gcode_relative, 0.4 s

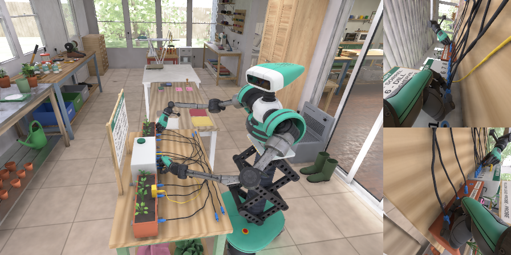R 681 -395 38, 67 -18 -72, -3 96 -28, 2, tips 20 35 107, 19 59 109, 7 45 63, -10 43 55, -22 41 50. L 672 54 39, 71 -28 -65, 2 93 -37, 2, tips 21 -34 107, 19 -58 108, 6 -45 63, -10 -43 56, -22 -42 51. Base. Camera 639 1030 864, -14 -86 -49, -99 14 3

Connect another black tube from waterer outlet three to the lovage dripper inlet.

T1 G91 G1 X1.7 Y-1.8 Z0.1 A15.0 B0.1 C0.2 S0.0
T2 G91 G1 X0.5 Y0.6 Z-1.7 A-14.6 B-0.1 C-0.5 S0.0
